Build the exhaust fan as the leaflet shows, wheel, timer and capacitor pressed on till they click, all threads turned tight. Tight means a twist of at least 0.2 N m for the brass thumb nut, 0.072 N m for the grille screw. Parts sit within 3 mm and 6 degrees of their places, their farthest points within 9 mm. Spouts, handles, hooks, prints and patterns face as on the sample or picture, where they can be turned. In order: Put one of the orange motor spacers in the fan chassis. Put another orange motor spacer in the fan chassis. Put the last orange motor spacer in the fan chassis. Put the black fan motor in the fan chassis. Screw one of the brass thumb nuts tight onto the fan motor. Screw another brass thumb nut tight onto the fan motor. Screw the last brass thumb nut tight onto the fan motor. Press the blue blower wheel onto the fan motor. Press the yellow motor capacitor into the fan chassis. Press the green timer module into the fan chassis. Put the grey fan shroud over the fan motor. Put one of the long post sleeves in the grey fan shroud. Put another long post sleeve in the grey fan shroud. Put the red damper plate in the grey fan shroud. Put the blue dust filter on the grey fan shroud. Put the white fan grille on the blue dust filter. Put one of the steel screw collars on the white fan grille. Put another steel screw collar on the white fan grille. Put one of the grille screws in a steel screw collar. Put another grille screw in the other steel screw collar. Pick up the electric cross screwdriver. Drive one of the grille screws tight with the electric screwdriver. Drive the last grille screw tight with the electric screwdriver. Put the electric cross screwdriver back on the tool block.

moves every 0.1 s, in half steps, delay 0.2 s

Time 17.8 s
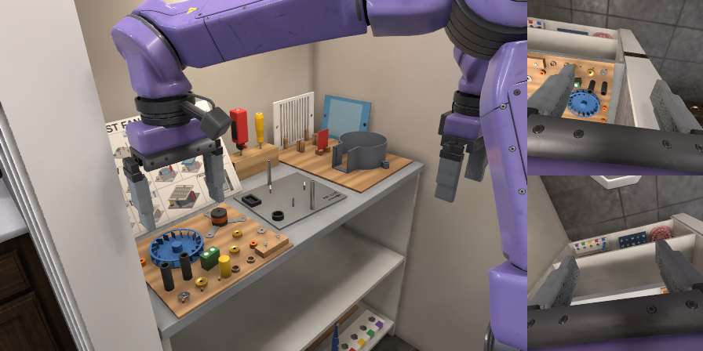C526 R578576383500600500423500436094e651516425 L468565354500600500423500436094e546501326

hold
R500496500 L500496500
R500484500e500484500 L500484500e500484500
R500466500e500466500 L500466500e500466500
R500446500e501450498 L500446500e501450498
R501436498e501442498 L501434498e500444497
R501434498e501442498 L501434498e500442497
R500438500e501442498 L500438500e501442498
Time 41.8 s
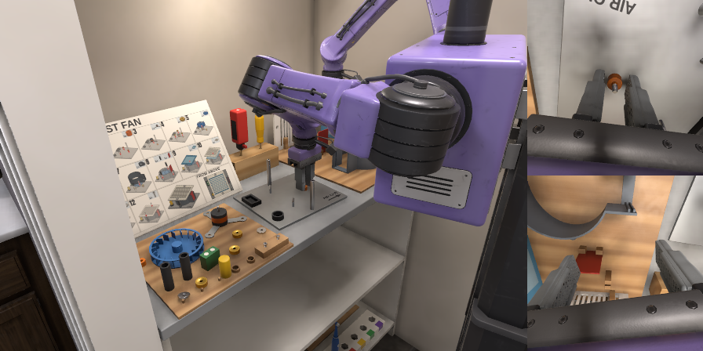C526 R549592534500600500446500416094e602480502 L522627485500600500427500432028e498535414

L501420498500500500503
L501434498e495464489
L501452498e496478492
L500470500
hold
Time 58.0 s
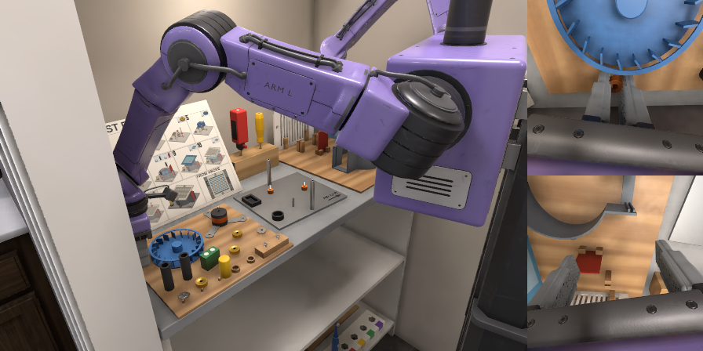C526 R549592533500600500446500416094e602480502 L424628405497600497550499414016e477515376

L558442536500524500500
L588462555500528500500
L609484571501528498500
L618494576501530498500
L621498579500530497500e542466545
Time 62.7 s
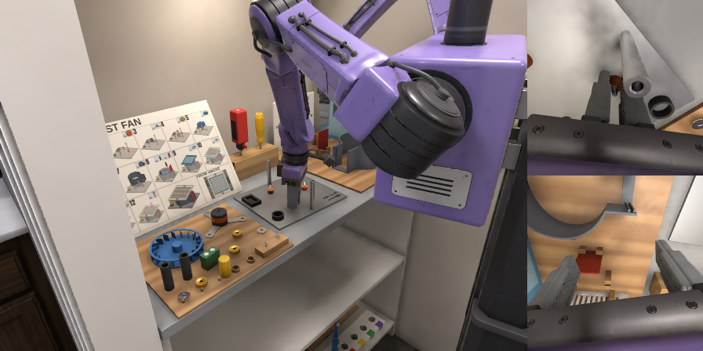C526 R549592533500600500446500416094e602480502 L512629462496600501470500405024e505507410

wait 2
L500486500e486498488
L500470500e476494478
L500446500501504498500e474478464
L492428497500508497500e475466455
L463428486500514497500e466466444
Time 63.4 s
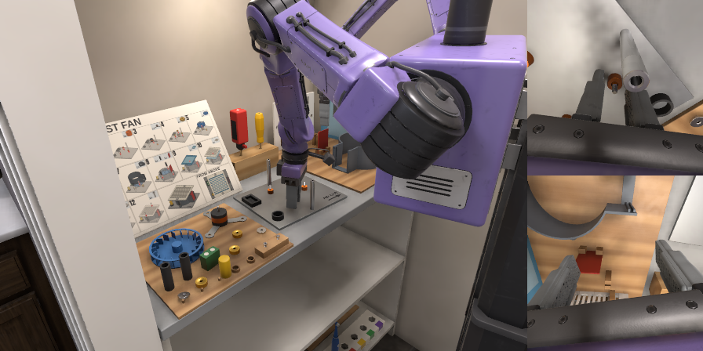C526 R549592534500600500446500416094e602480502 L512627462496600501470500405028e504507409

L431440473498518499503e456474437
L401462464498522499500
L383480458497522498508
L375492455498522496500
L372496453497522498508
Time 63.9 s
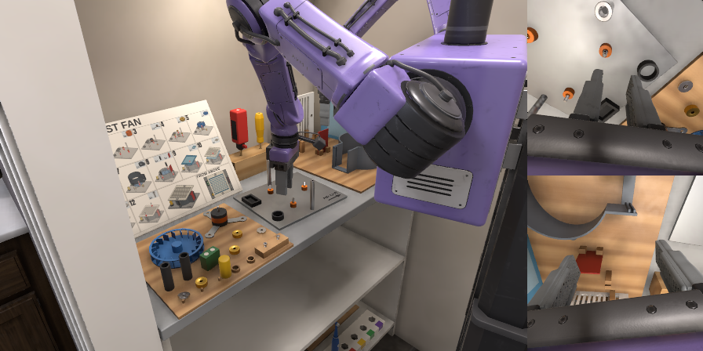C526 R549592534500600500446500416094e602480502 L504615459497600502461500408031e496501398

L373496451498522499500e442530427
L376496453498522499507
L388496457498518499500
L401498464498516499503
L424498473498512499500
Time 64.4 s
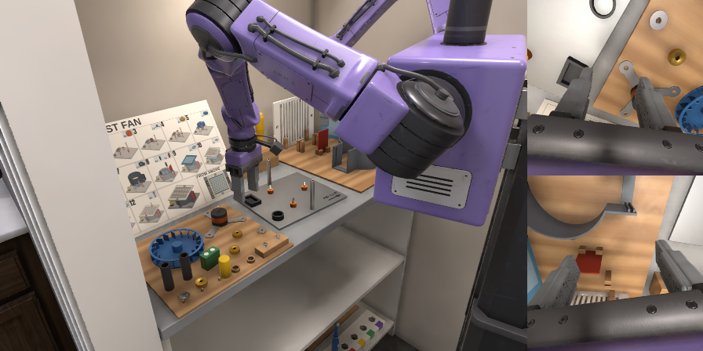C526 R549592533500600500446500416094e602480502 L479613450499600501448500415054e484506384

L448498480
L471498489500506500500
hold
hold
L498500499
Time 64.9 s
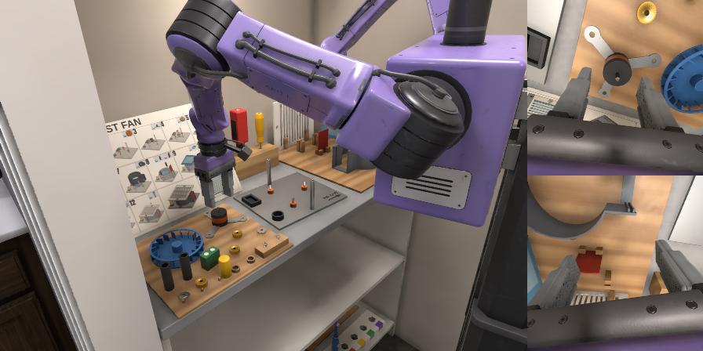C526 R549592533500600500446500416094e602480502 L464613444501600500441500420057e479510377

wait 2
L500510500
L499522502
L499542502e494524513
L499556502e491534516
L500560500e491536516
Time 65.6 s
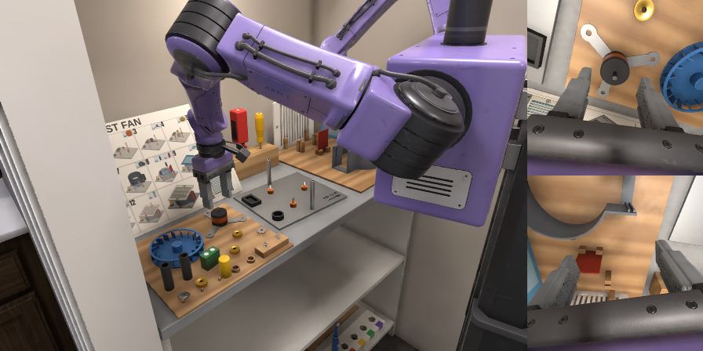C526 R549592533500600500446500416094e602480502 L463614444500600500440500420057e479511377

L500556500e493534517
L500544500e495526514
L500534500e497520510
L500520500e498512506
Le499506502
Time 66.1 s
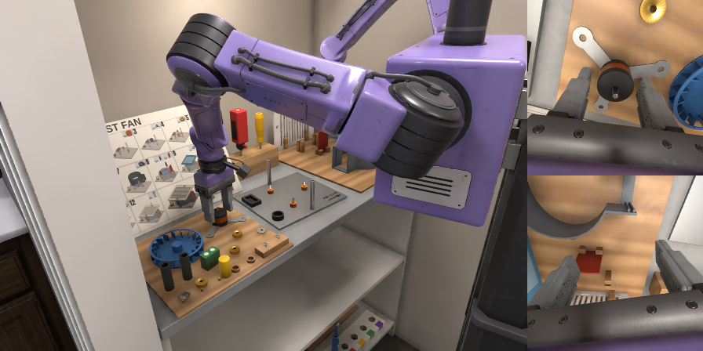C526 R549592533500600500446500416094e602480502 L463625444501600500440500420057e477518380

hold
L500500500500500500460
L500500500500500500460
L500500500500500500460
L500500500500500500490
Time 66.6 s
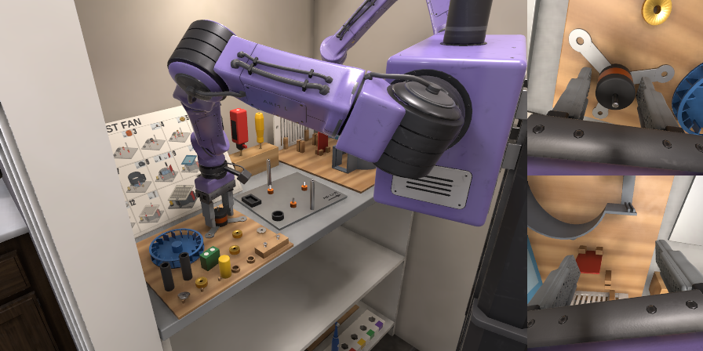C526 R549592533500600500446500416094e602480502 L463627444500600500440500420049e477519381

L500500500500500500490
L500500500500500500490
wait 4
L500486500500498500500
L505474503500496500500
L524468517500492500500
L550470533500486500500
L576474552500480500500e529474545
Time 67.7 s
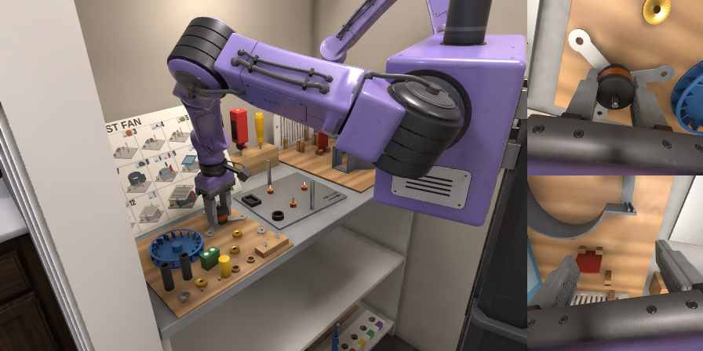C526 R548592533500600500446500416094e602480502 L463625445500600500441500419041e477518381

L594476564500476500500e539474559
L605476573500474500500e544476566
L610476573500474500500e551478570
L611476574500474500500e556480569
L611476574500474500500e559484569
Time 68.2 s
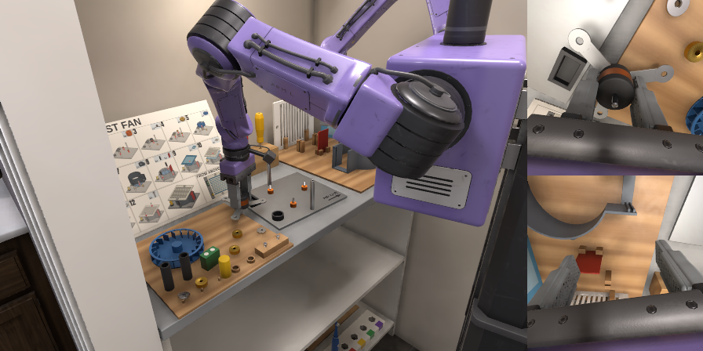C526 R549592534500600500446500416094e602480502 L479621456500600500453500412041e483513390

L610478573501474498500
L607478574501474498500
L596484566500474500500
L584492555500478500500
L558506536500482500500
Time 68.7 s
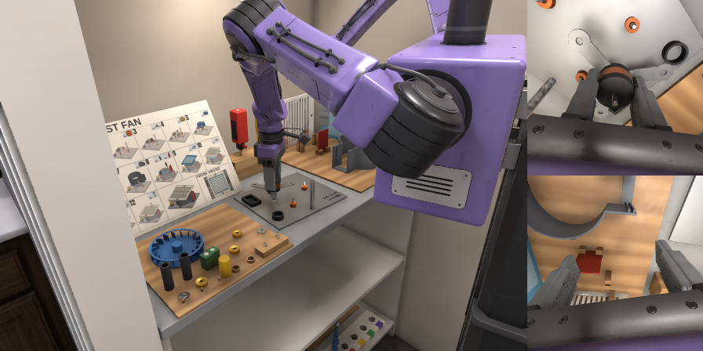C526 R549592534500600500446500416094e602480502 L501616471501600500470500405041e495510403

L534516522503488500500
hold
L503510502
L500502500500498500500
hold
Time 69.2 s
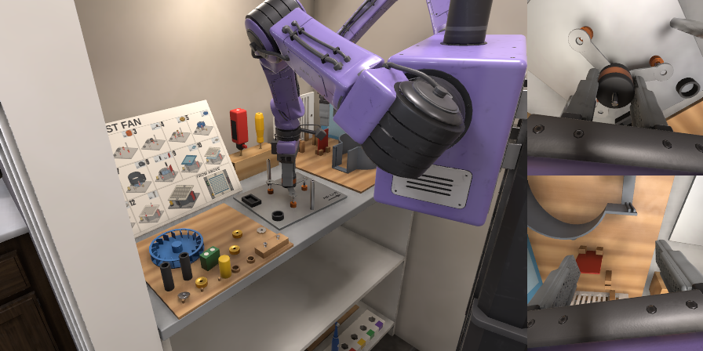C526 R549592534500600500446500416094e602480502 L510618477500600500480500402041e503511411

hold
hold
L500502500
L498506499500502500500e493510500
L498508499500504500500
